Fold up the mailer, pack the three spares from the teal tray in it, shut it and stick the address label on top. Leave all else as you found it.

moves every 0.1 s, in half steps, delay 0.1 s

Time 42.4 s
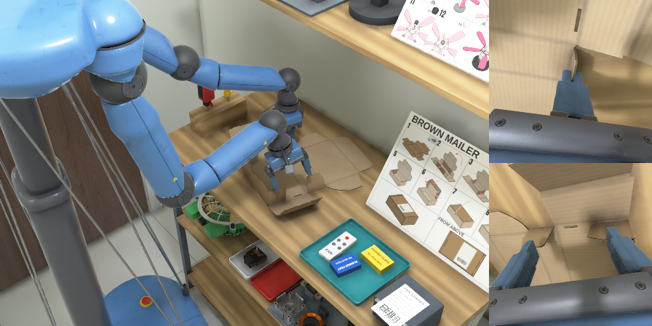C540 R515802581523597510411525462093e441751524 L515810636501600501460500592002e442724621

L487494494512502470500
L483494493517502461500
L479494492522502452500
L476494489524502444500
L472498488526502443500
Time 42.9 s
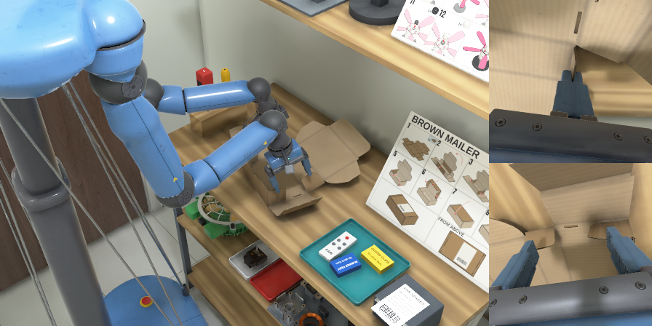C540 R515802581523597510411525462093e442751524 L511807635537591517460500592002e415744613

L472500490527502441500
L474504491526502445500
L475506491524500453500
R502514501498500501500 L481508493519502462500
R506516502495500511500 L487508494514504471500
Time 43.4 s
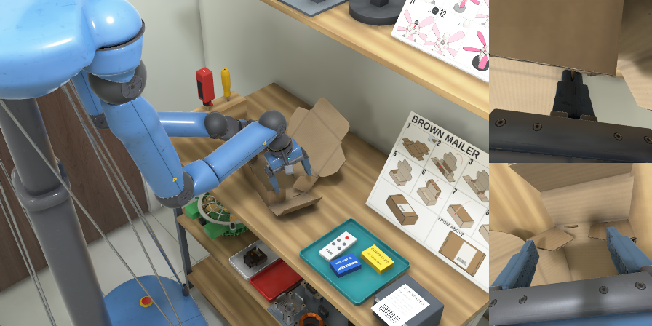C540 R515802581523597510411525462093e441751524 L503807632576555535459499591002e384753607

R506520500493498517500 L491508495513502477500
R506520500493498519500 L495508495508502486500
R504522499491500516500 L499506496503502497518
R502518499495500509500
hold
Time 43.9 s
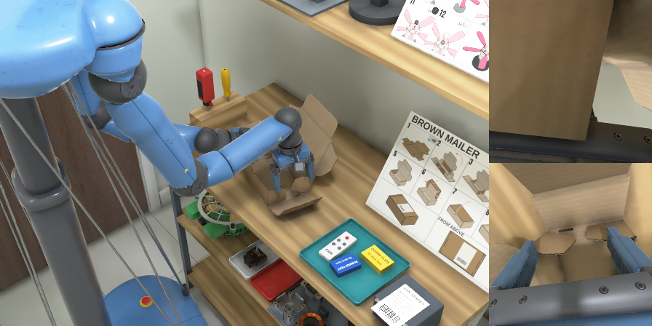C540 R516805582506600503408507461094e450748530 L501807631584540537460500591002e379753606

R502512499501500498500
hold
hold
R501512498499500498486 L502500501
R499512498498500499500 L494490498
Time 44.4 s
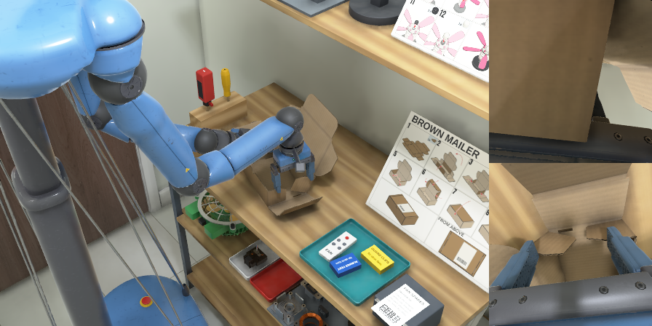C540 R516805582506600503408506461094e451748530 L501808630584540537460499592020e379753606

R493512496499500502474 L483476493
R490514493499500504500 L474456489
R486518492496500505471 L468438489
R484520491493500509500 L465434521
R485518494495500509500 L464440561499500502520
